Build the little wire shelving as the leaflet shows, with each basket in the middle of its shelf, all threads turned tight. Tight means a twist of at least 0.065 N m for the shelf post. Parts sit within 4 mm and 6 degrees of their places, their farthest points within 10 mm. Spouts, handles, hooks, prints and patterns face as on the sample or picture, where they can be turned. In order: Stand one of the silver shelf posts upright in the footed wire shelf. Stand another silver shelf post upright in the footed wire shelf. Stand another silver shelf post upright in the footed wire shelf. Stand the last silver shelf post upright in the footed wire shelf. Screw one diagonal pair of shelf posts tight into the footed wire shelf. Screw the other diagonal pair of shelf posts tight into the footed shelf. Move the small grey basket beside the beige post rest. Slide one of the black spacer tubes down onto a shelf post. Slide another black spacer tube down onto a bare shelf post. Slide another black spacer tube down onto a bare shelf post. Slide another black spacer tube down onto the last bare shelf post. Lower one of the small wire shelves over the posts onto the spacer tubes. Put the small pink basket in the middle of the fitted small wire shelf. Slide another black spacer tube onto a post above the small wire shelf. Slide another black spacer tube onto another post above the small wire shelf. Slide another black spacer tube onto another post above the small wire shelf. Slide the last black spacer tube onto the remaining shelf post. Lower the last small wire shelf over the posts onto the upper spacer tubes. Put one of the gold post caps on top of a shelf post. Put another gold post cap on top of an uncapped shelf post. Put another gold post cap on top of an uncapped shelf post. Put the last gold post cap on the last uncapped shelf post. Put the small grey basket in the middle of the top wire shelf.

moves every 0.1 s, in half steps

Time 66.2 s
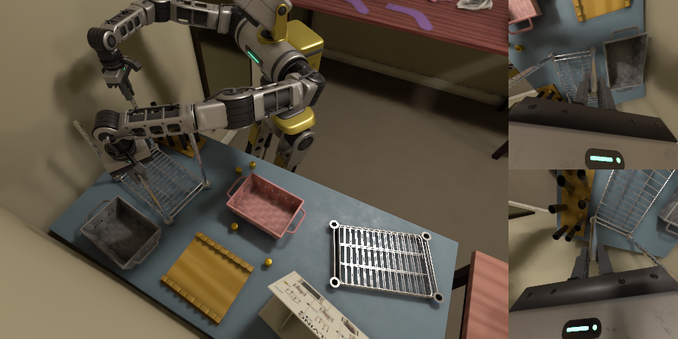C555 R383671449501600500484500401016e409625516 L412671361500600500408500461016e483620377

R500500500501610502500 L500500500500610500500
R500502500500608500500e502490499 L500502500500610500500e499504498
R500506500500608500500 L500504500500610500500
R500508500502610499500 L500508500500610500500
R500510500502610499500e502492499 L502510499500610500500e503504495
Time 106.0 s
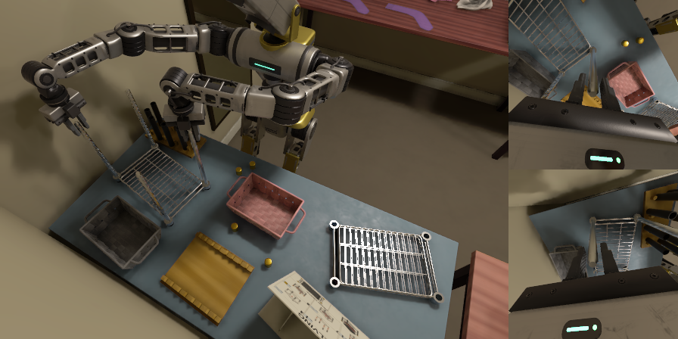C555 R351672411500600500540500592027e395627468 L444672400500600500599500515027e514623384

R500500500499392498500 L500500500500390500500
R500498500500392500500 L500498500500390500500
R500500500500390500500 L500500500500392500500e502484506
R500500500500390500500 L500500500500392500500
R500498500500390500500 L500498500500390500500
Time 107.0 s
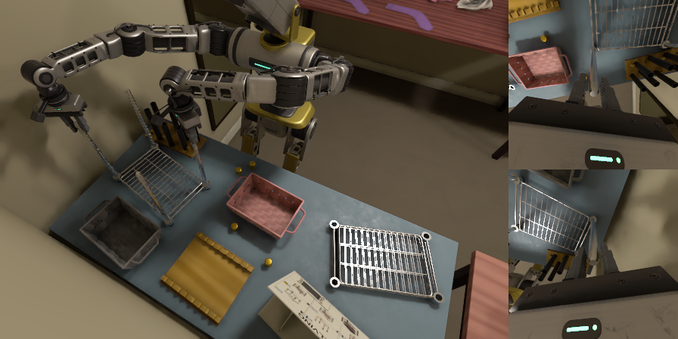C555 R351671411500600500401500489027e395627468 L444671399500600500438501578027e515614387

R500500500500390500500 L500500500501390502500e501478512
R500500500500390500500 L500498500501390502500
R500498500500390500500e500496500 L501498502500390500500
R500498500500390500500 L500500500500390500500
R500498500500390500500 L500500500500392500500e501478516
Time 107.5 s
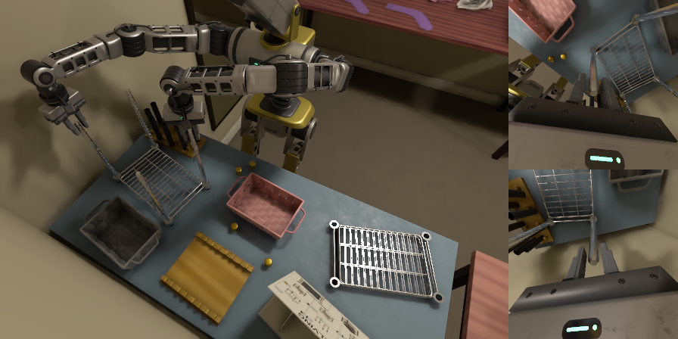C555 R351671411500600500461500408027e395627468 L444671399500600499401500485027e515608391

R500500500500392500500 L500498500501392502500
R500500500500400500486 L500498500501398502485
R500500500500438500500 L500500500502438499500e498488513
R498500501500488500500 L500500500500490500500
R498500501500544500500e503494497 L501500502500544500500
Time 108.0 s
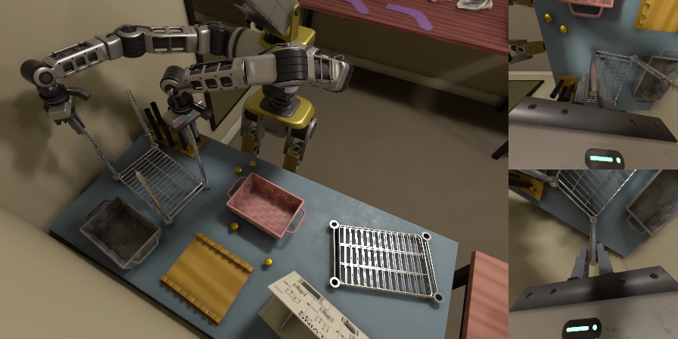C555 R351671411500600500526500403016e394628468 L444671400500600500432500427016e515604394

R500500500500586500500 L500500500500586500500
R498500501500604500496 L500500500500604500500e499520484
R498500501500610500500 L500500500500608500500
R499500502500610500500 L500500500500610500500
R499500502500610500500e501494502 L500500500500610500500e498518486
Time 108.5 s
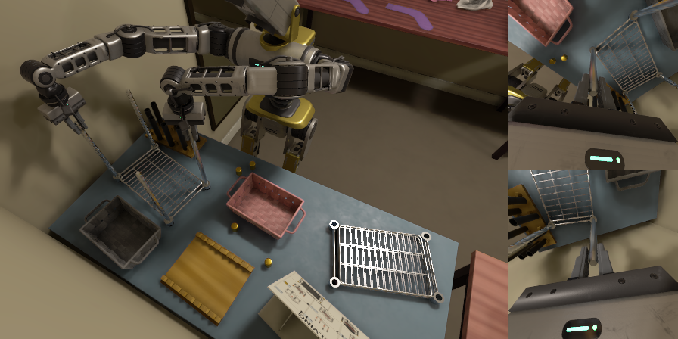C555 R351671411500600500437500422016e395628467 L444671400500600500401500513016e515610389

R501502502500610500500 L500502500500610500500
R501504502500610500500 L500504500498610501500
R498508501500610500500 L502508499500608500500e499518490
R499510502500610500500 L500510500500608500500
R501510502501608502500e497496505 L502510499498610501500
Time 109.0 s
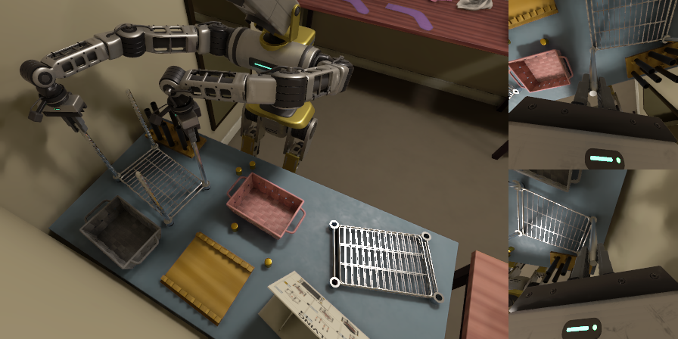C555 R351671411500600500401500516016e395627467 L444671400500600500461500592016e515615387

R501510502500608500500e497496505 L502510499498610501500
R501510502500610500500e497498503 L501510498500610500500
R500512500502610499500 L501510498500610500500
R500510500500610500500 L502510499500610500500e500516492
R502510499501610502500 L502510499500610500500e500514494
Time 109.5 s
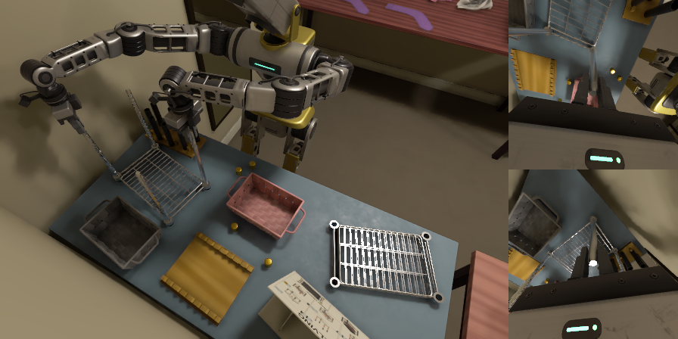C555 R351671411500600500465500594016e395626468 L444671400500600500561500580016e514620385

R501510498502608499500 L502510499500608500500e500514494
R501510498502608499500 L501510498500608500500
R501510498500610500500 L501510498500610500500
R501510498502610499500 L501510498500610500500e500516494
R501510498502608499500 L499510498500610500500e501512496
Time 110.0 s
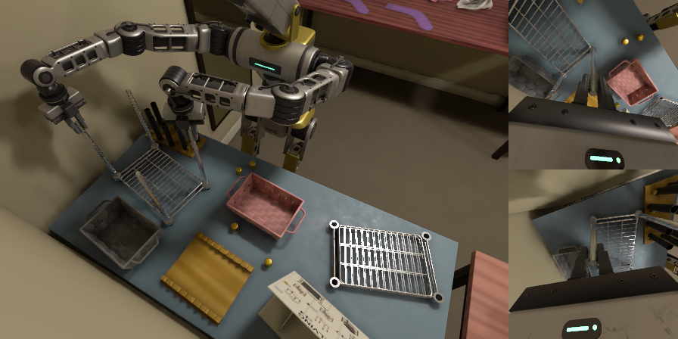C555 R351671411500600500564500577016e395626468 L444671400500600500599500488016e514623384

R501510498502608499500 L499510498500610500500e501512496
R501510498502610499500 L499510498500610500500e501512496
R501510498502602499500 L499510498500602500500
R501510496502562499500e504496499 L499510498500564500500
hold
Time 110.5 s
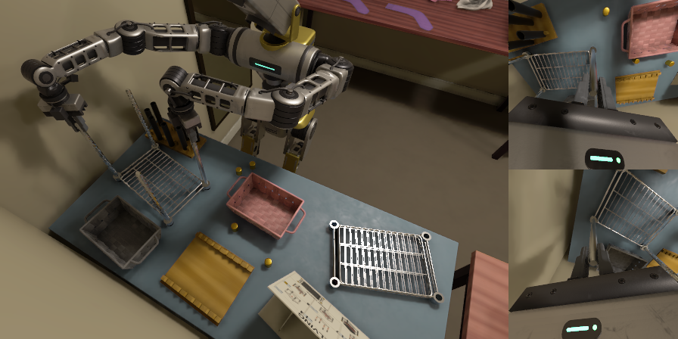C555 R351671411500600500600500501016e395625468 L444671400500600500554500416016e513626383

R501510496502502499500
hold
R498502499500500500500 L498502499500500500500
hold
L499502498
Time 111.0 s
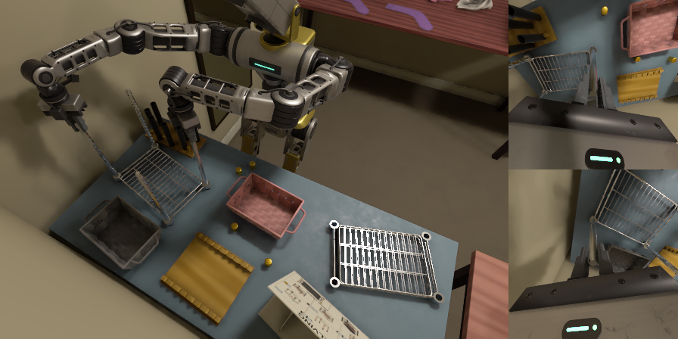C555 R351671411500600500600500497016e395625468 L444671400500600500551500414016e513626383

hold
R500500500500500500500 L500500500500500500500
hold
hold
hold
R499502498500490500511 L499502498500492500511
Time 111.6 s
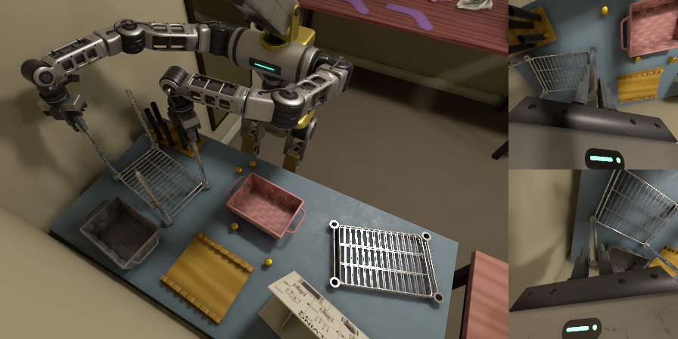C555 R351671411500600500600500496016e395625469 L444671400500600500550500414016e513626383

R499504498502450499500 L499504498500452500500
R501508498502410499500 L500508500500410500500
R501506498500394500500 L501506502500394500500e502490501
R500502500500392500500 L501502502500392500500
R500500500500390500500 L500498500500390500500
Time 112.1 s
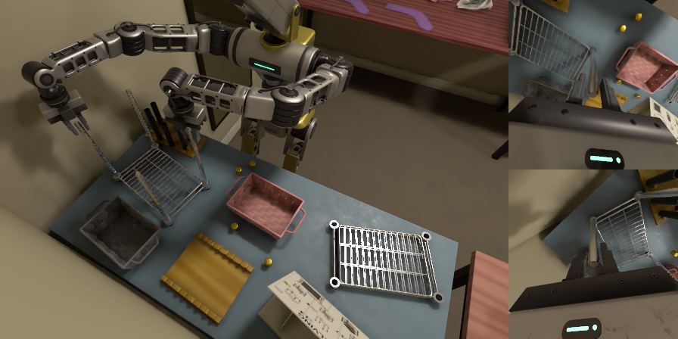C555 R351672411500600500574500568027e395626468 L444672400500600500596500473027e514624383

R500500500500390500500e502498499 L499498498500390500500e502486501
R500498500499390498500 L499498498500390500500
R502496499500390500500 L501498502500390500500e502484506
R500500500500392500500 L500500500500390500500
R500500500500392500500 L500500500500392500500
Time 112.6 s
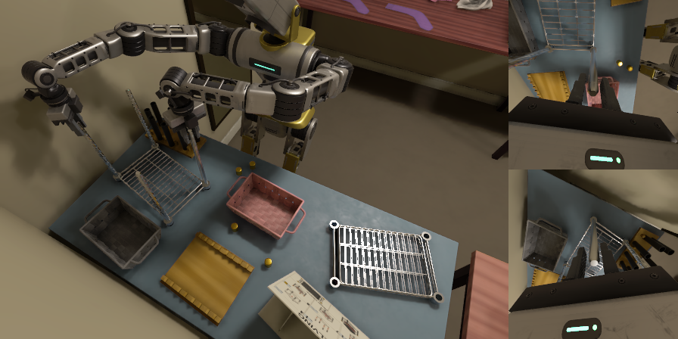C555 R351672411500600500478500598027e395627468 L444672399500600500571500570027e514621384

R500500500502390499500e501498498 L498500501500392500500e502482508
R500498500502390499500 L499498502500390500500
R500498500500390500500 L500498500500390500500
R500500500500390500500 L500500500500390500500e504482507
R500500500500390500500 L500500500500390500500
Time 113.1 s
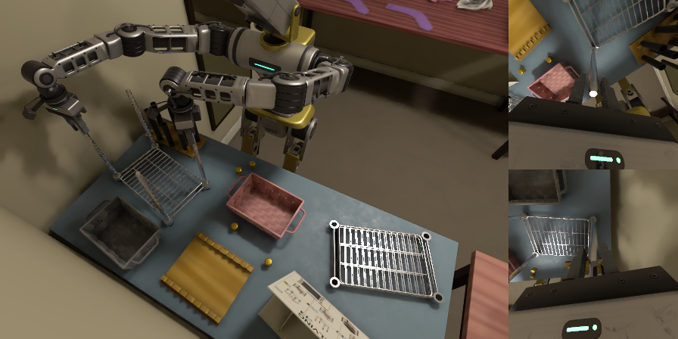C555 R351671411500600500405500530027e395627468 L444672400500600500475500597027e514616386

R500498500500390500500 L500498500500392500500
R498500501500392500500e501498498 L502498499501392502500e502480508
R500500500500392500500 L500500500501390502500
R500498500500390500500 L500498500500390500500e501480512
R500500500502390499500 L500498500500390500500
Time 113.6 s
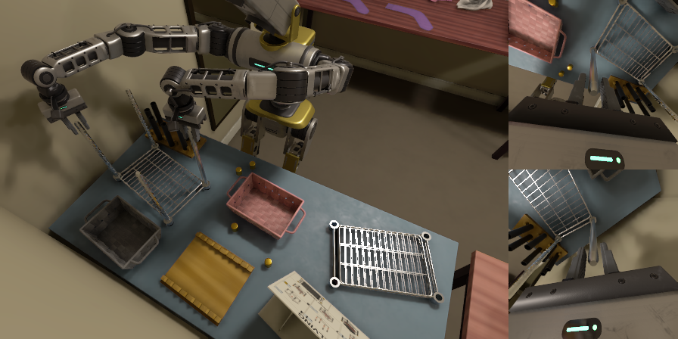C555 R351671411500600500426500432027e395627468 L444671400500600500404500527027e515611389

R500500500502390499500 L500500500500390500500e501478516
R500498500500390500500 L500500500500392500500
R500498500500390500500e501496502 L500498500500392500500e501478516
R500500500500398500485 L500498500501398502485
R500498500500440500500 L500500500500438500500
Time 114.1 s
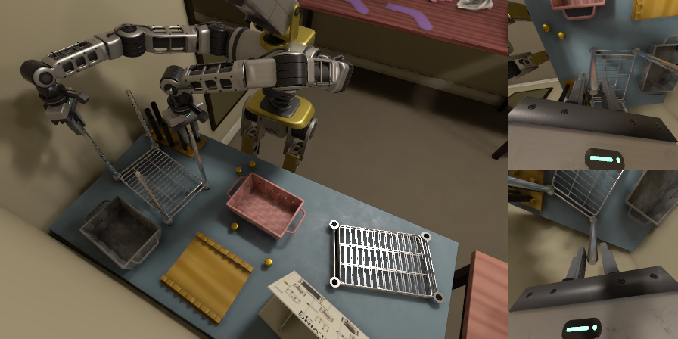C555 R351671411500600500520500402027e395628468 L444671400500600500427500431018e515605393

R500500500500490500500 L500500500500490500500
R500500500500544500500 L502500499500544500500e501504496
R500500500500586500500 L500500500500586500500
R500500500500604500500 L500500500500604500500
R500500500500608500500e500496500 L500500500500608500500e500520485
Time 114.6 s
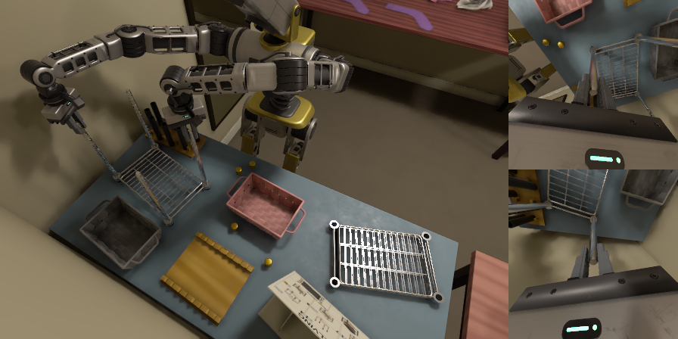C555 R351671411500600500474500403016e395628468 L444671400500600500404500471016e515608391

R500500500500610500500 L500500500500610500500
R500500500500610500500 L500502500500610500500
R500502500500610500500 L500504500500610500500e499520488
R501506502500610500500 L500506500500610500500
R499508502500614500500e499496502 L500508500498612501500
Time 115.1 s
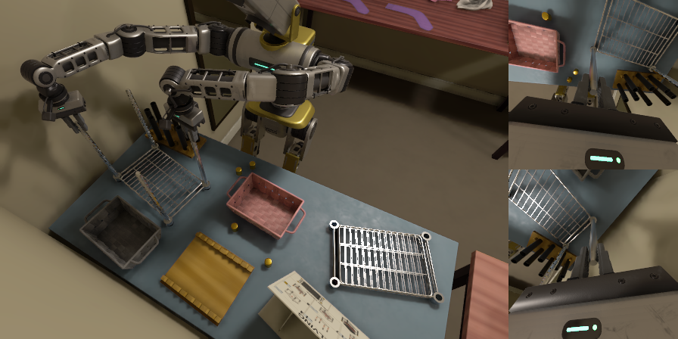C555 R352671411500600500404500472017e394628468 L444671400500600500426500567017e515614387

R498510501500614500500e501494502 L500510500500612500500
R500510500500614500500 L500510500500612500500e500518492
R500510500500614500500 L500510500500614500506e500516492
R501510502500614500500 L500510500500614500505e497520490
R500510500502614499500 L500510500499614498500e496520493
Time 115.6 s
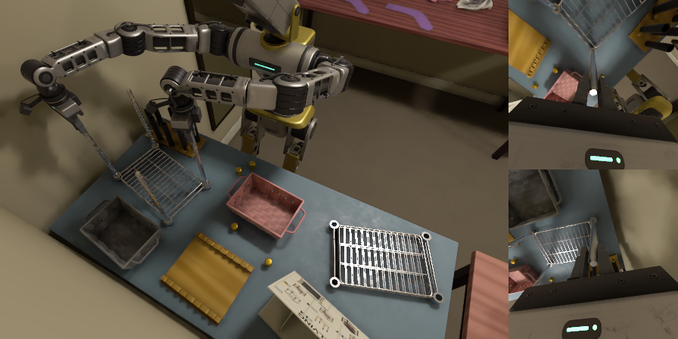C555 R351671411500600500428500570016e395626468 L444671400499600500521500598017e515618385

R501510498502612499500 L500510500499614498500e495518495
R501510498500612500500 L500510500498614499500e495520495
R501510498500614500500 L501510502498616499500e497518497
R503510497500614500500 L500510500498616499500e496512499
R503510495500614500500 L500510500498614499500
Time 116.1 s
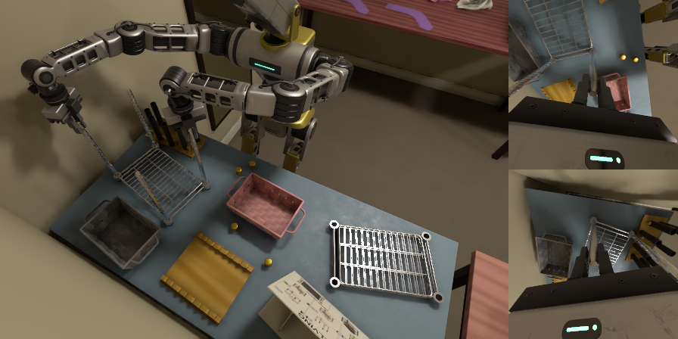C555 R351671412499600500525500597016e395626468 L444671400500600501595500531017e514622384

R503510495499612498500 L501510498498614501500
R502510493499612498500 L501510498498614501500
R500510494499614498500 L499510496498614501500e501510496
R500508494500614500500 L500510500498616501500e499506498
R500508494500606500500 L500510500498608501500e501512496
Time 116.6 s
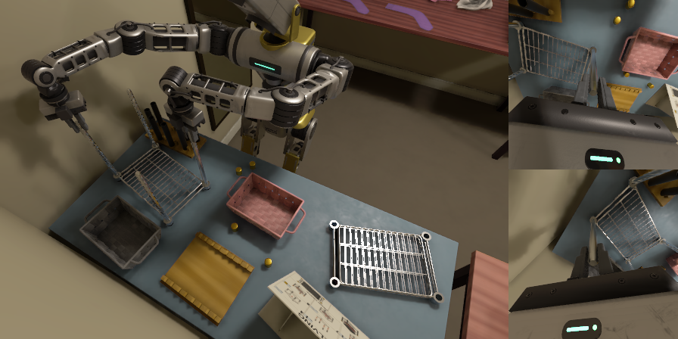C555 R351671412500600500596500527017e395626468 L444671399500600500574500433017e513625383

R499508496500566500500 L500510500500568500500e501510496
R499508496500524500500
R499508498500508500500
hold
hold
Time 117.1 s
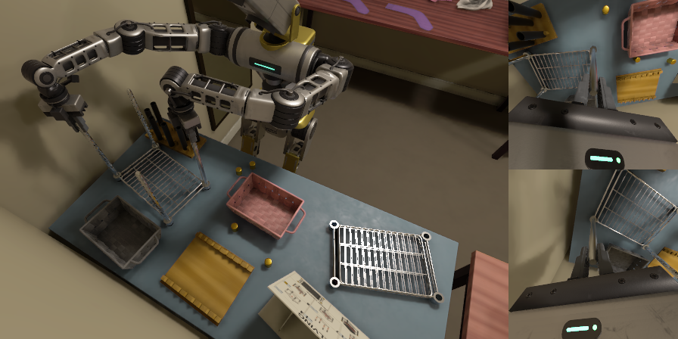C555 R351671411500600500600500499016e395625468 L444671399499600500553500415016e513626383

R499502498500500500500 L499500498500500500500
hold
hold
hold
R500502500500500500516 L500502500500500500516
hold
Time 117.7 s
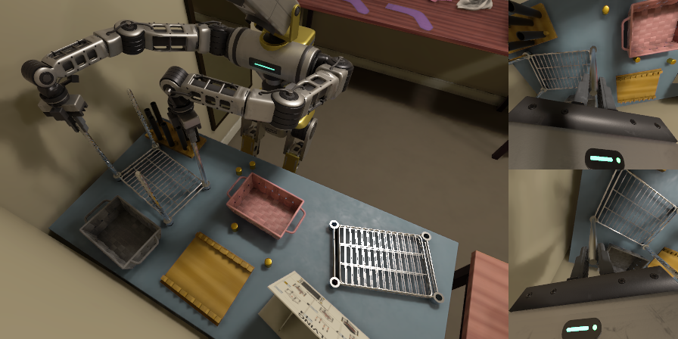C555 R352671411500600500600500499031e395625468 L444671399499600500553500415025e513626383

hold
hold
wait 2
R499488498500502500500 L500488500500504500500
R499476498 L501474502
R501458498 L501456504
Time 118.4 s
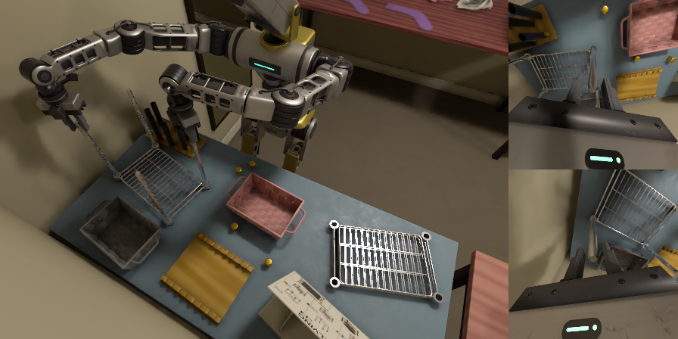C555 R351670411500600500600500498032e396624467 L444669399499600500551500414032e513625383

R502446501 L505446503
R511442509 L516452504
R523444516 L529470508
R534452526 L551490519
R542462530 L571508523e552496464
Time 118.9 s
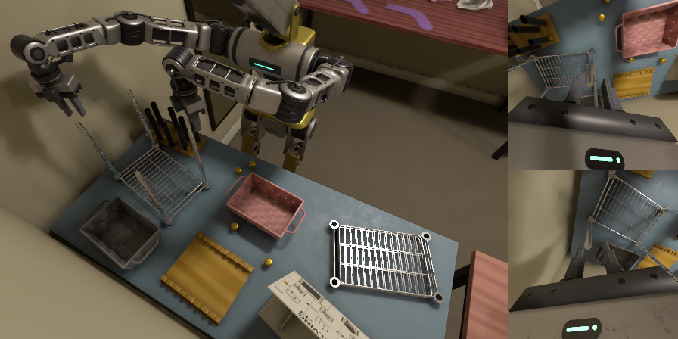C555 R356654414500600500600500498032e396618472 L450659402499600500551500414032e518620381

R534472526 L576516524
R523480516 L571516523501500498500
R510490507 L553512518
L534506511
L518502505
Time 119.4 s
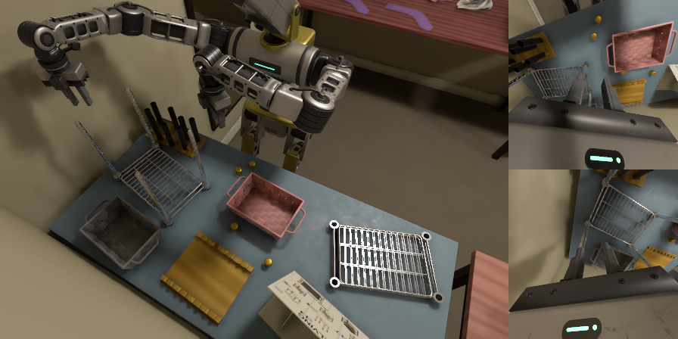C555 R362649418500600500600500498032e395616479 L467662407500600500551500414032e529621374

hold
hold
hold
B497500504
B488500515
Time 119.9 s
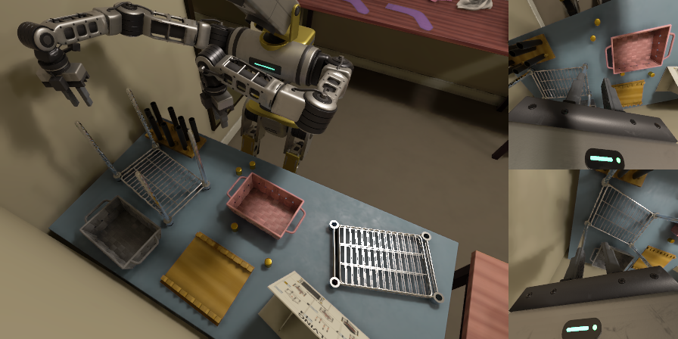C555 R362650417500600500600500499032e395616479 L468662408500600500552500415032e531621375

L501500502 B476499531
R504496501 L505498503 B464498546
R504496501 B454498558
R504498499 B449498565
B447497568
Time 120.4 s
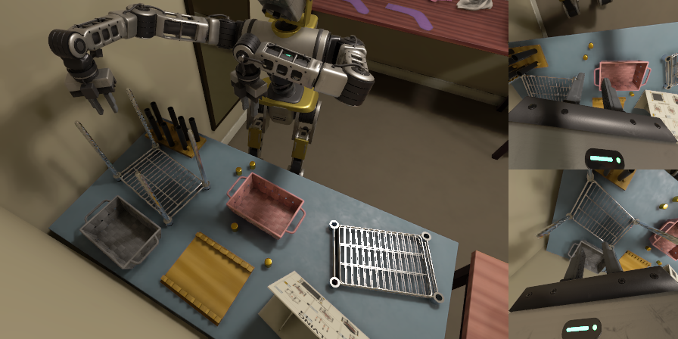C555 R388649408500600500598500520032e406616475 L494662420500600500568500427032e558621397

B448496566
B452497560
B460498551
R498502499 B471499539
B483499523
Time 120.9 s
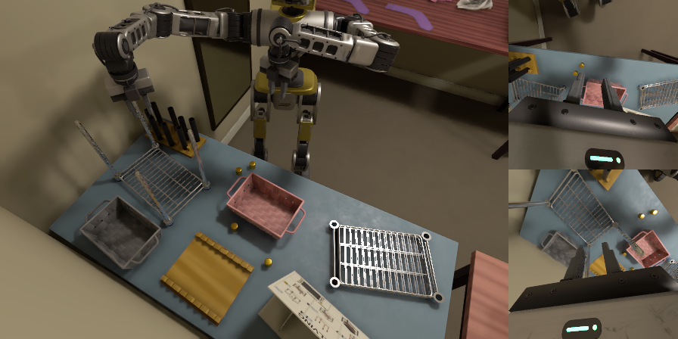C555 R413649405500600500592500538032e418616473 L514662438500600500581500442032e583621430

R496504499 L497502497 B496500509
L495502497 B510500504
B524500507
R500502494 B537500513
B547501518
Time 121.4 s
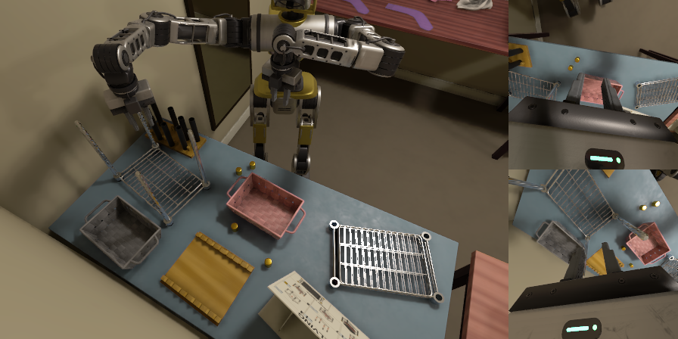C555 R415649389500600500591500542032e419616462 L515662426500600500583500445032e586621425

B554501521
B558502523
L502500499 B558502523
B554501522
B547500519
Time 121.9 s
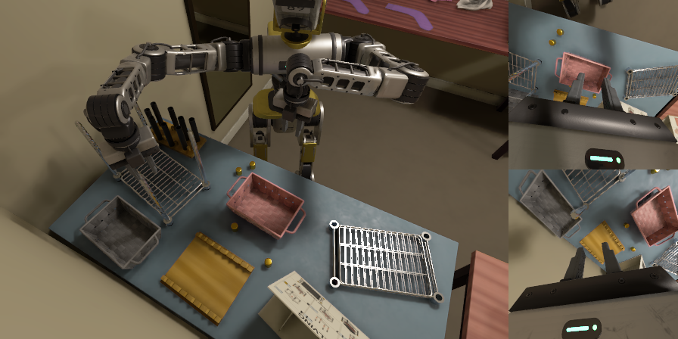C555 R425650352500600500587500549032e423616421 L522662396500600500588500452032e592621398

B537500514
B525501509
B511501505
hold
hold
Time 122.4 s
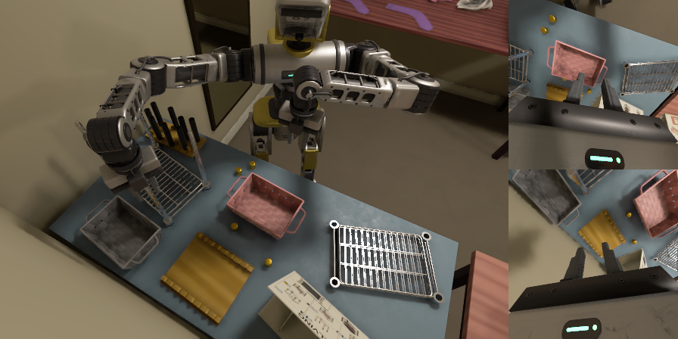C555 R429649337500600500586500551032e426616406 L525662384500600500589500454032e595621389

hold
hold
hold
hold
R491512507
